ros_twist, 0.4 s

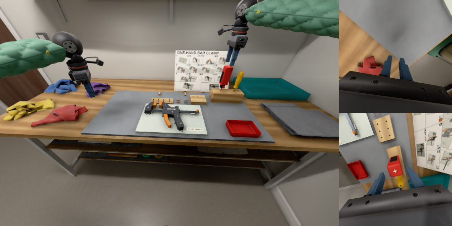R 830 -291 264, 0 0 -100, 100 -2 0, 60. L 624 420 156, 0 0 -100, -87 -50 0, 21. Base. Head 3 38. Camera 147 6 436, 78 4 -63, 5 -100 0

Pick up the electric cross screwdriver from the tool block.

right_twist: {linear: {x: -0.004, y: -0.003, z: -0.107}, angular: {x: 0.00, y: 0.00, z: 0.08}}
right_gripper: {position: 0.060}
left_twist: {linear: {x: 0.000, y: 0.000, z: 0.000}, angular: {x: 0.00, y: 0.00, z: 0.00}}
left_gripper: {position: 0.021}
cmd_vel: {linear: {x: 0.000, y: 0.000}, angular: {z: 0.000}}
head: {pan: 0.00, tilt: 0.00}
